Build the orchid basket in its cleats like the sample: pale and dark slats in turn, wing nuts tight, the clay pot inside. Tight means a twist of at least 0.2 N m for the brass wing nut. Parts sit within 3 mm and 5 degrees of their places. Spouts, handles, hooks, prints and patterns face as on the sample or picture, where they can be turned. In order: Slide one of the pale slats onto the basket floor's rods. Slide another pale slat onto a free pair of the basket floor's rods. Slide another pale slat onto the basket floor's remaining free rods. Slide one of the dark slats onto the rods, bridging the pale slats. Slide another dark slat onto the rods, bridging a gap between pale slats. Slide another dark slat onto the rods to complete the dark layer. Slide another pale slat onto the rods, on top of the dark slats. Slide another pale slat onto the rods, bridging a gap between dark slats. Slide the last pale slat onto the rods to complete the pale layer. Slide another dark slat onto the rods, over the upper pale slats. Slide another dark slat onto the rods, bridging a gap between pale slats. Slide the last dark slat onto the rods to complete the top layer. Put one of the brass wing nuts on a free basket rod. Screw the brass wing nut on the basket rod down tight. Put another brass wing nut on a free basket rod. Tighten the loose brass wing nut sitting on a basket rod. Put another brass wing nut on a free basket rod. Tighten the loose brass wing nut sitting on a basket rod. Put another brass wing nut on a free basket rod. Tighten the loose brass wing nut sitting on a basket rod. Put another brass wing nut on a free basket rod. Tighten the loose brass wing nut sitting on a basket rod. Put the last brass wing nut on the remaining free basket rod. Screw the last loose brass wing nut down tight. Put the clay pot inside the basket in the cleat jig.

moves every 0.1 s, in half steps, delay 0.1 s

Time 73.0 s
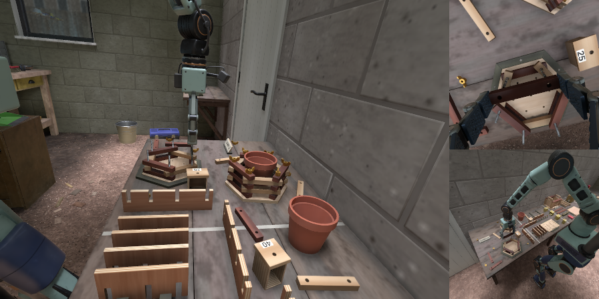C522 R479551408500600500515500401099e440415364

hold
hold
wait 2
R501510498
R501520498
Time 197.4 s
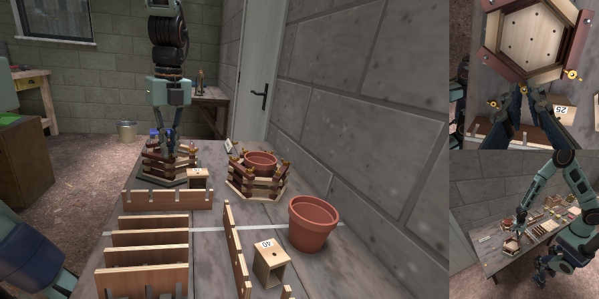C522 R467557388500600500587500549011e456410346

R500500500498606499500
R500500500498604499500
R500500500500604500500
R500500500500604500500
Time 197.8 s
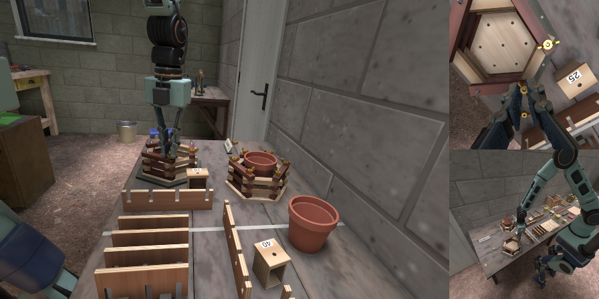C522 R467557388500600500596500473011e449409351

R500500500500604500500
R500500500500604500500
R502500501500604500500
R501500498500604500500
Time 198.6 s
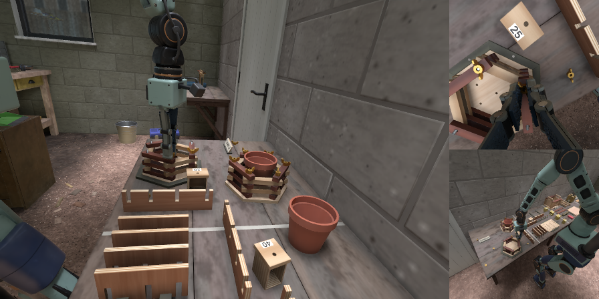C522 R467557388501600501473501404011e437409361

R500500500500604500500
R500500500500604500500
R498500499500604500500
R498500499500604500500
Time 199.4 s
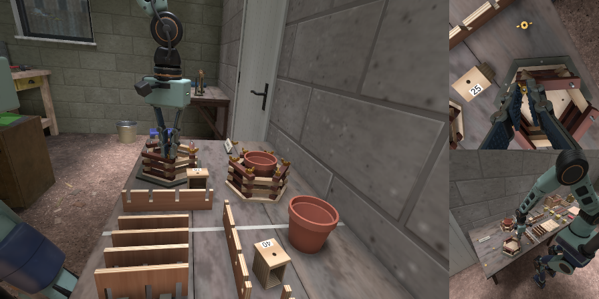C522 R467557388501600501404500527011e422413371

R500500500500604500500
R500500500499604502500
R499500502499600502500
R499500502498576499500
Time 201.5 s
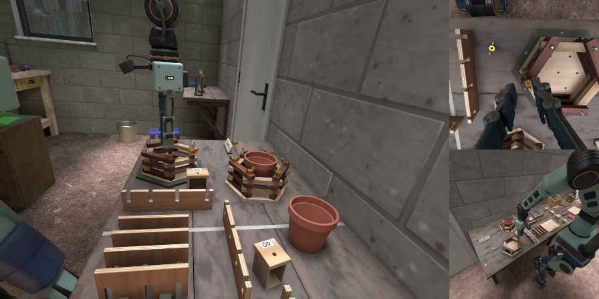C522 R465547386501600501450500587020e409410371

R486492473500408500500
R486496473500408500500e522472469
R486498473499406502500
R488500474499408502500
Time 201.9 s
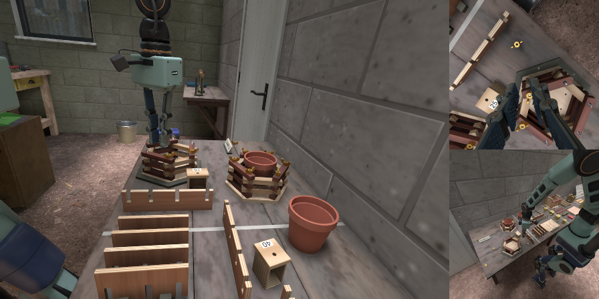C522 R462545380501600501406501535020e414403363

R488502474500408500500
R488506474500406500500
R489508477500406500500
R490512478500408500500
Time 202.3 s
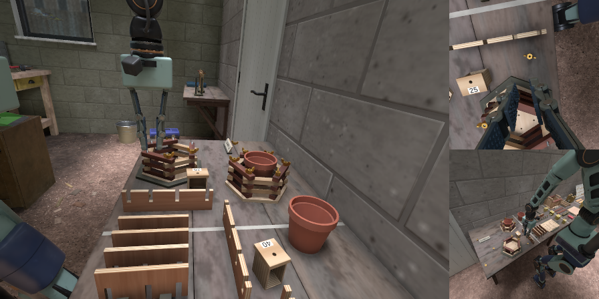C522 R460546374501600501406501467020e421398356

R489518479500408500500
R489532479499408502500
R491544480499414502500
R492562486500446500500
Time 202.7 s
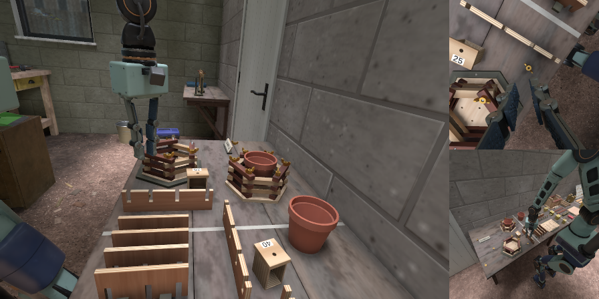C522 R458550369501600500449501414020e430398352

R497570493500480500500
R499560497
R500536500
hold
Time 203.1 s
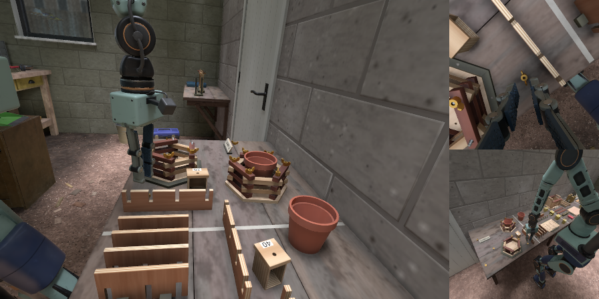C522 R457564367501600500472500404020e442408356

R500502500
hold
hold
R500512500500502500500
R500524500500506500500
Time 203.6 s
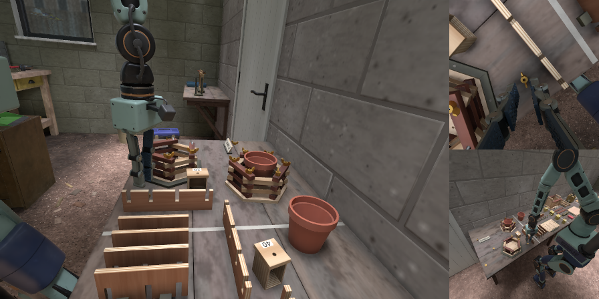C522 R457566367501600500471500404020e444410357

R501532498500506500500
R503534499500504500500
R502530501502504501500
R500524500
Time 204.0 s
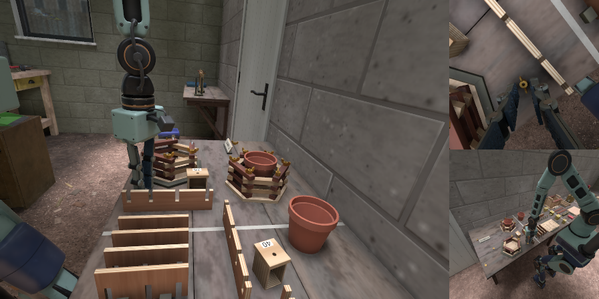C522 R457572366501600500468500405020e448415359

R498516499
R500508500
hold
R500502500
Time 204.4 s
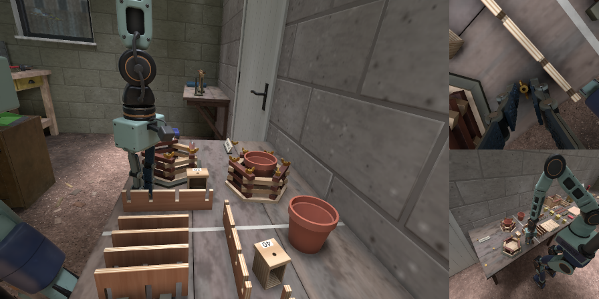C522 R457576367500600500467500406020e452418359

hold
R500500500
R500498500500500500487
hold
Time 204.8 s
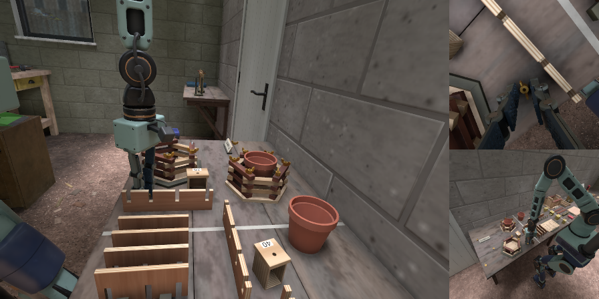C522 R457576367500600500467500406020e452418359

hold
hold
hold
hold
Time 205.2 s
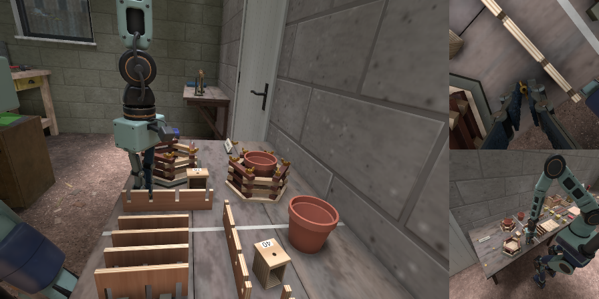C522 R457576366500600500467500406011e452418359

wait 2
R500490500
R500474500
R500448500
R500428500498500499500
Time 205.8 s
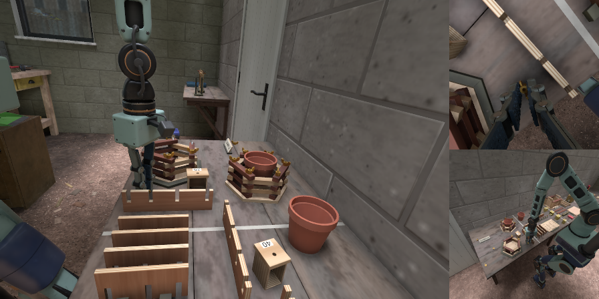C522 R457572367500600500467501406011e450416358

R500406500
R499400502498494499500
R497420508500462500500
R496450514500428500500
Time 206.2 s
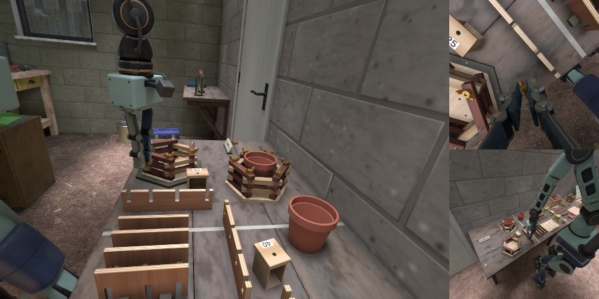C522 R457552367501600501472501404011e435400351

R497474520497412501500
R496484521497408501500
R496490521500408500500
R496494518502408501500
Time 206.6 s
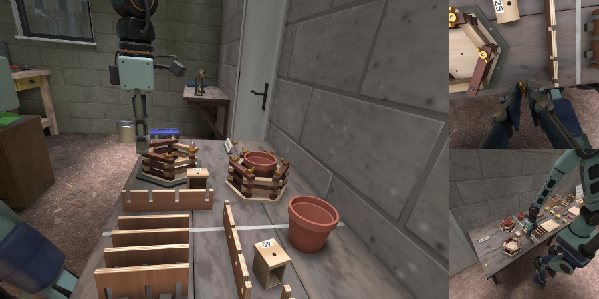C522 R455546371501600500537500407011e432395347

R496496518502408501500
R497496520500408500500
R497496517500410500500
R496498518500410500500
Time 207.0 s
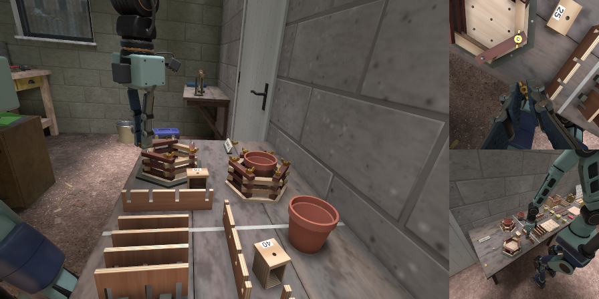C522 R455545375500600500587500452011e435395344

R496498518500408500500
R495500516500408500500
R495500516500408500500
R497500517502410501500
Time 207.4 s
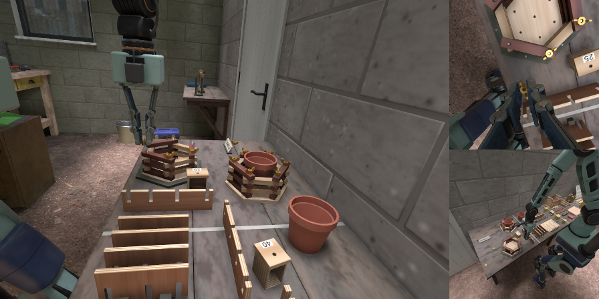C522 R454545379501600500598499519011e439396342

R497500517500410500500
R497500517500410500500
R495500516500408500500
R497500517500408500500
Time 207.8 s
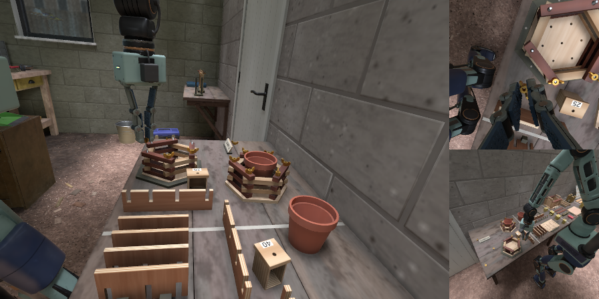C522 R453545382500600500564500577011e445398340

R497500517500408500500
R497502517500408500500
R497500517502410501500
R495500516502410501500
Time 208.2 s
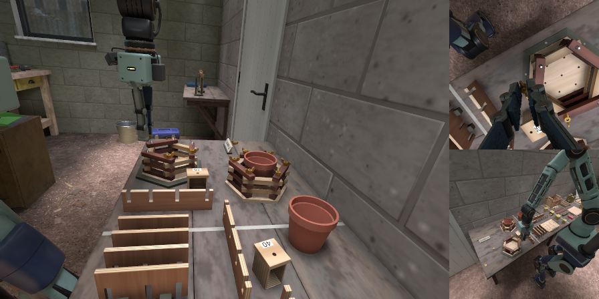C522 R452545386500600500500500600011e451401338

R495502516500408500500
R495502516500408500500
R497502517500408500500
R497502517500408500500
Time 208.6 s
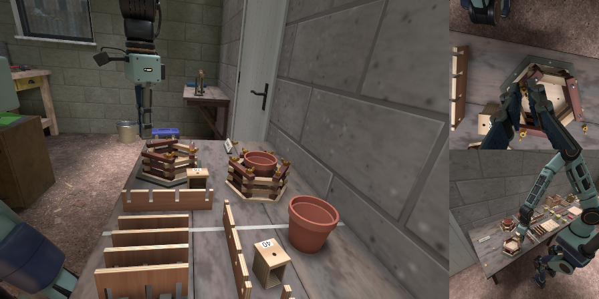C522 R451545389500600500437500577011e458405336

R496502518500406500500
R497502517500408500500
R499504513502420501500
R498506511502432501500
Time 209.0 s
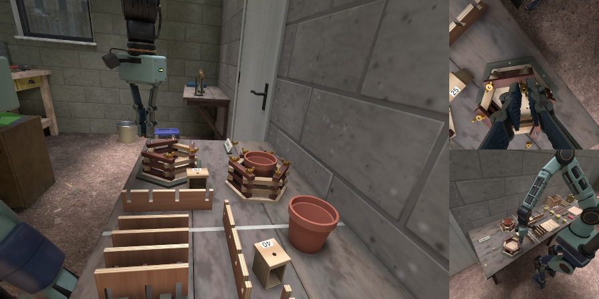C522 R450546393500600500401500513011e467413334

R497504508500452500500
R498502503500474500500
R499502502500488500500
R500502500500494500500
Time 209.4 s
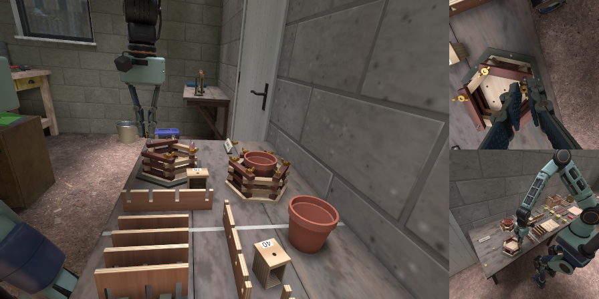C522 R450547394500600500401500489011e469415334

R500500500500496500500
hold
hold
hold
hold
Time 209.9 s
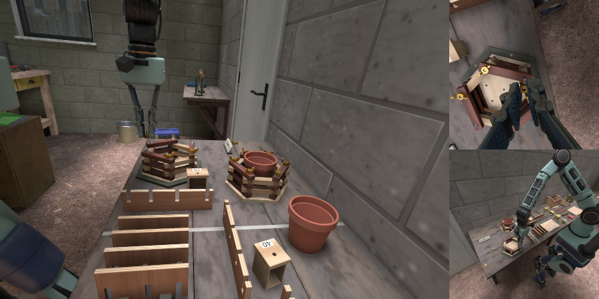C522 R450547394500600500401500487011e469415334

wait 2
R500510500
R499520502
R499526502
R499528502
R500526500
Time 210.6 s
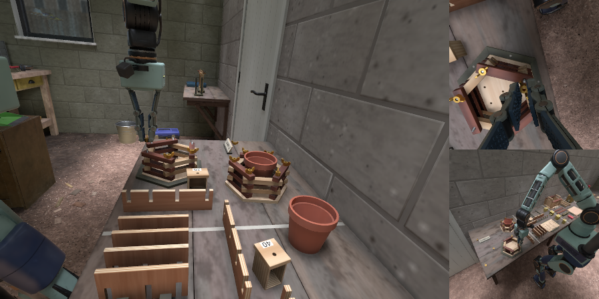C522 R450551394500600499401500487011e470418336

R498520499
R498514499
R500510500
R502508501
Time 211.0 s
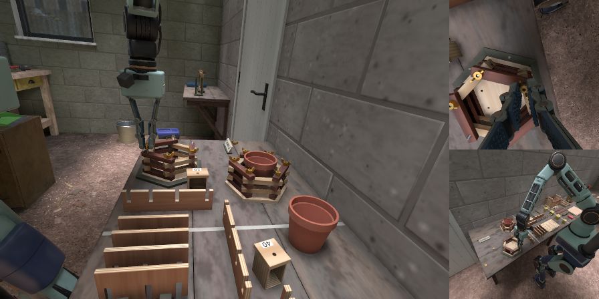C522 R449555394500600499401500487011e470420338

R500506500
hold
hold
hold
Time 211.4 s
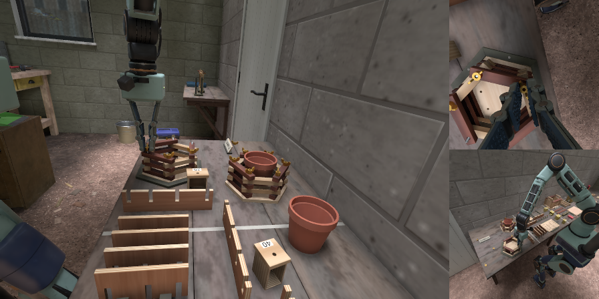C522 R450557394500600500401500487011e470421339

R500504500
R500508500500502500500
R500506500500522500500
R500504500500548500500
R500504500500574500500
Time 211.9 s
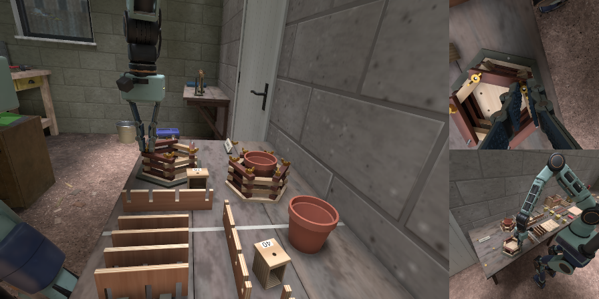C522 R450557394500600500400500494011e470421339

R500504500500594500500
R500504500500604500500
R500504500500608500500
R500504500500608500500
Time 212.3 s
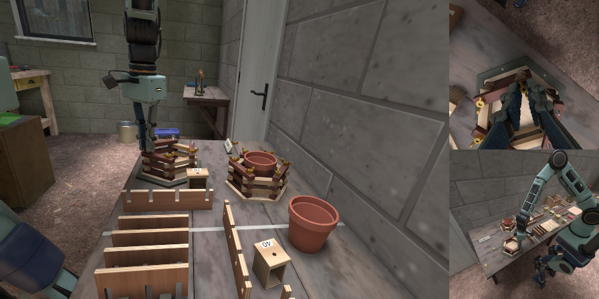C522 R450557394500600500416500555011e465417343

R500504500500606500500
R500504500500606500500
R500504500500608500500e457482528
R500504500500608500500
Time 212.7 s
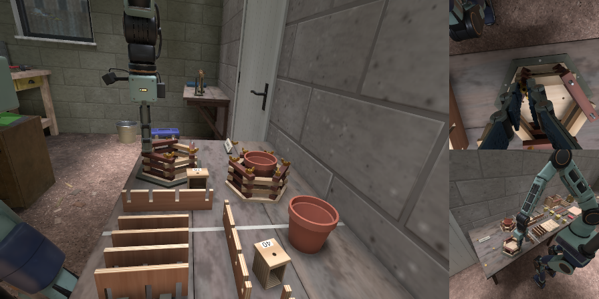C522 R450557394500600500480500598011e458413347

R500504500500606500500
R500504500500606500500
R500502500500608500500
R500502500500606500500
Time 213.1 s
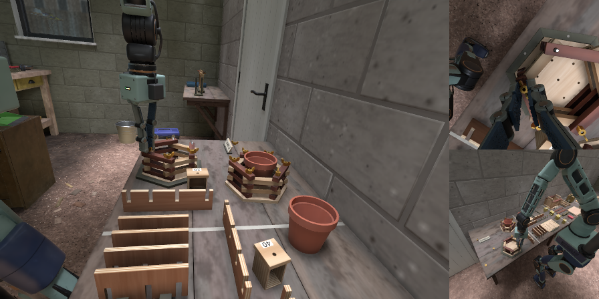C522 R450557394500600500555499583011e449409352

R500502500500606500500
R500502500500608500500
R500502500500608500500
R500502500500606500500
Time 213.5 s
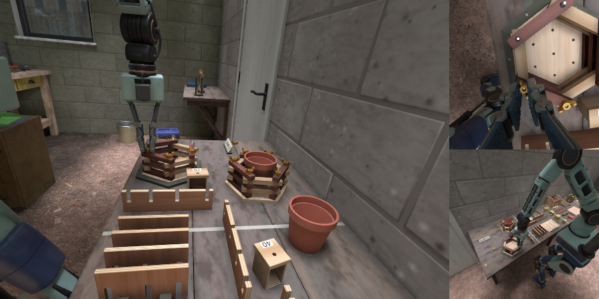C522 R450557395501600501598499519011e442408356

R500502500500606500500
R500502500499606502500
R500502500499606502500
R500502500500604500500
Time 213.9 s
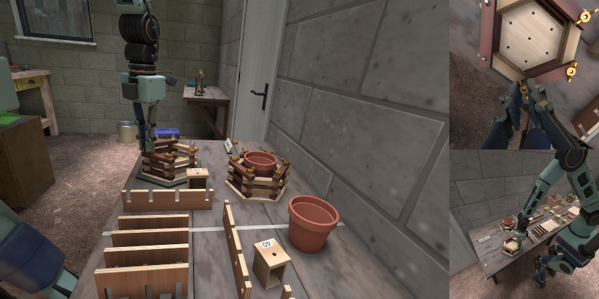C522 R450557395501600500582500443011e435407360

R500502500500604500500
R500502500500604500500
R500502500500604500500
R500502500500604500500
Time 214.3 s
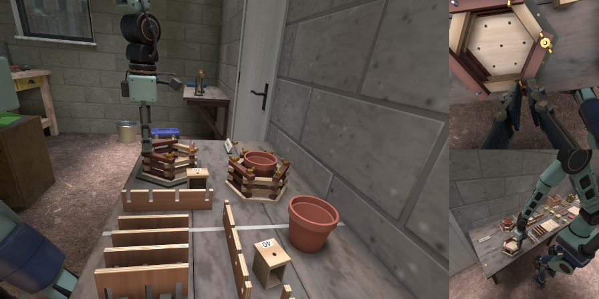C522 R450557395500600500518500402011e428407363

R500502500500606500500
R500502500500604500500
R500502500498606499500
R500502500498604499500
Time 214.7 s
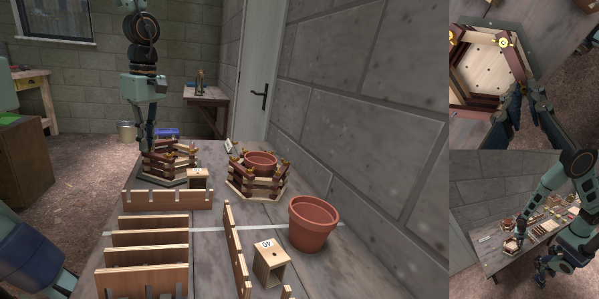C522 R450557395500600501435501424011e419409368

R500502500498600499500
R500502500500574500500
R500500500500542500527
R500500500500498500500
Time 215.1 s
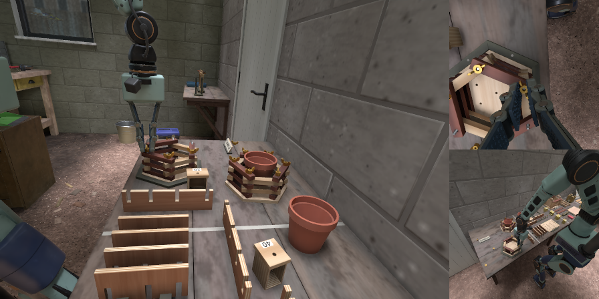C522 R450557395500600501404501473011e414410370

R500500500500458500500
R500500500500426500500
R500500500500406500500
R500500500501396498500
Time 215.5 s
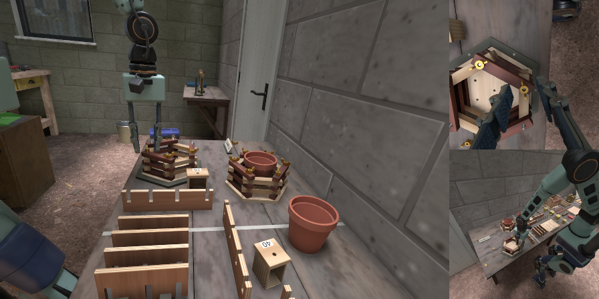C522 R450557395500600501412501452038e417409369

R500498500500396500500
R500498500500396500500
R500500500500396500500
R498500499500396500500
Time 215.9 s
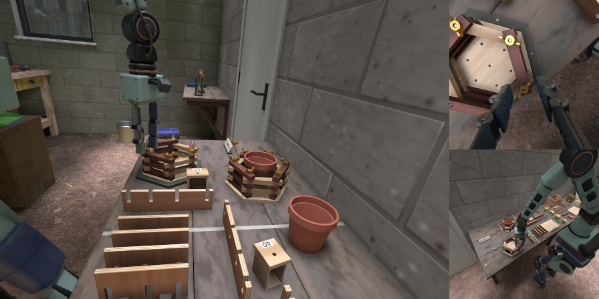C522 R450557395501600501471501404039e424408365

R500500500500398500500
R500500500500398500500
R500500500500396500500
R500500500500396500500
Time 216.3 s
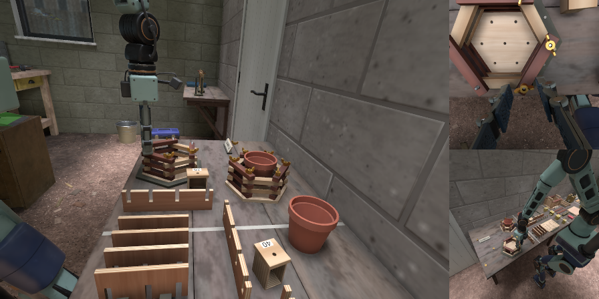C522 R450557395501600501547500412039e431407362

R500500500500396500500
R500500500498398499500
R500500500498396499500
R500500500499398502500
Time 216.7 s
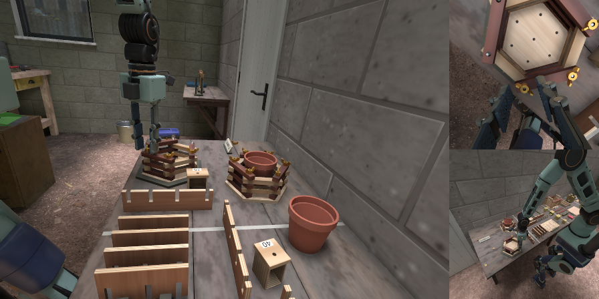C522 R450557395501600500598499480039e439407358

R501500498499398502500
R503500499500398500500
R500500500500398500500
R500500500500398500500
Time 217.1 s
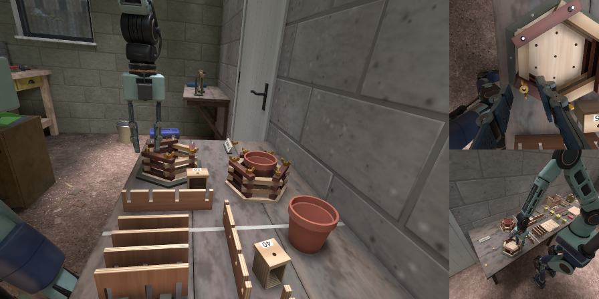C522 R450557395501600500589499546039e445408355

R500500500500396500500
R498502499500398500500
R500502500500396500500
R500500500500396500500
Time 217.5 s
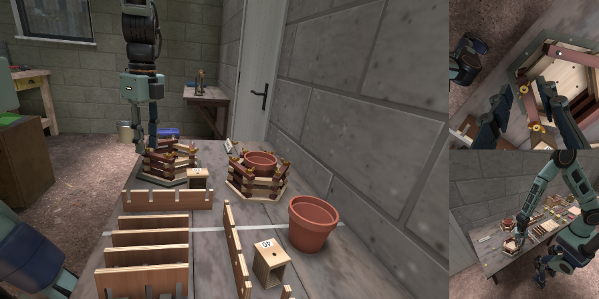C522 R450557394501600500531500595039e452410350

R500500500500398500500e530514481
R500500500500398500500
R500500500500396500500
R500500500499396502500
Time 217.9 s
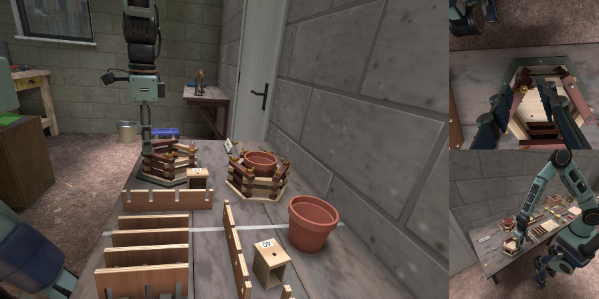C522 R450557394501600500456500590039e459413346

R500500500500398500500
R500500500500394500500
R500500500500398500468
R500502500500426500500
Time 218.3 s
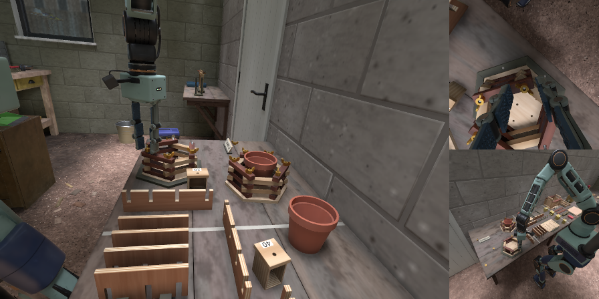C522 R449557394500600500405500532039e466418342

R500502500500454500500
R500500500500478500500
hold
hold
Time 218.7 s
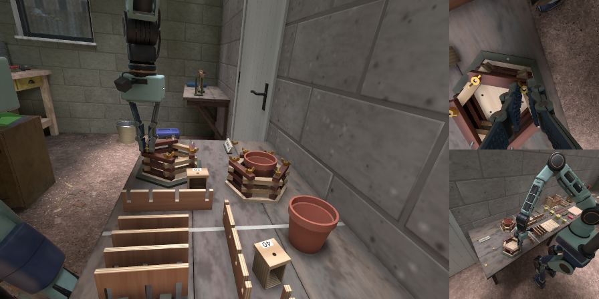C522 R450557394500600500400500493011e470421340

hold
hold
hold
R500498500500524500500
R500498500500550500500
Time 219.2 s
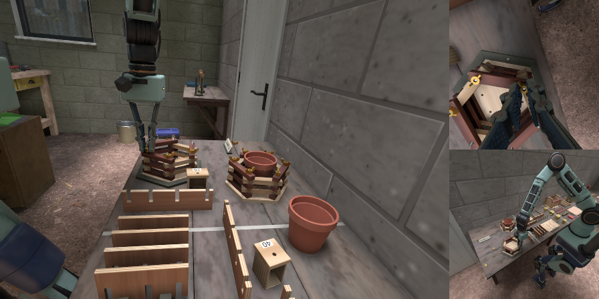C522 R450557394500600500400500493011e470421340

R500498500500576500500
R500500500500596500500
R500500500500602500500
R500498500500606500500
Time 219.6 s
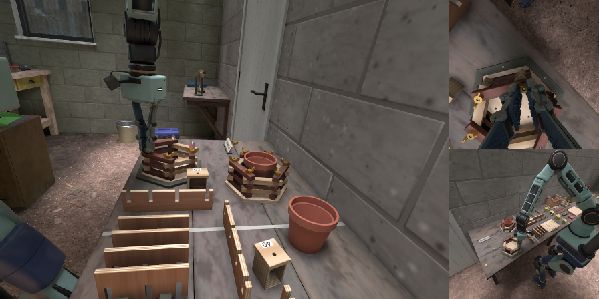C522 R450557394500600500415500553011e464416343

R500498500500604500500
R500500500500604500500
R500498500500604500500
R500498500500606500500
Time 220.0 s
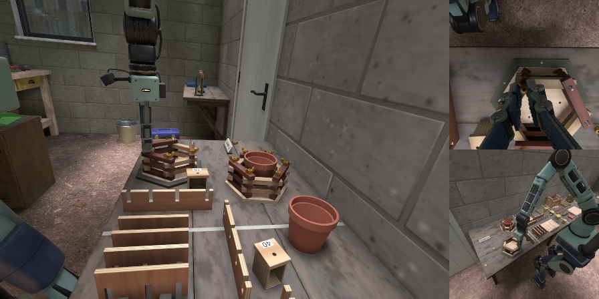C522 R450557394500600500468500595011e459413347

R500500500500606500500
R500500500498606499500
R500500500498604499500
R500500500498604499500
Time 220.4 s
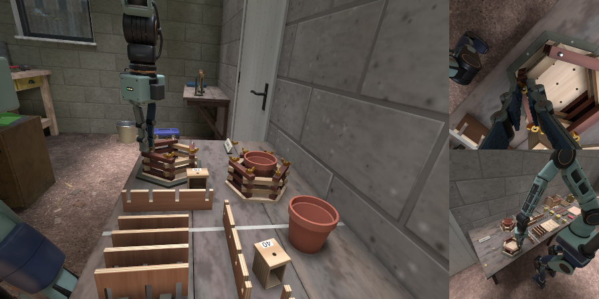C522 R450557395500600500554500584011e449409352

R500500500500606500500
R500500500500604500500
R500500500500604500500
R498500499498604499500
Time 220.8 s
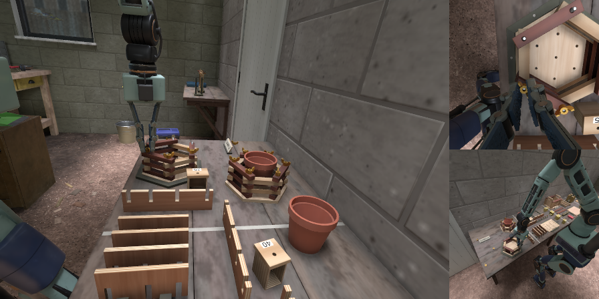C522 R450557395500600500595500530011e444408355

R498500499498604499500
R498500499500602500500
R498500499500606500500
R498500499500604500500
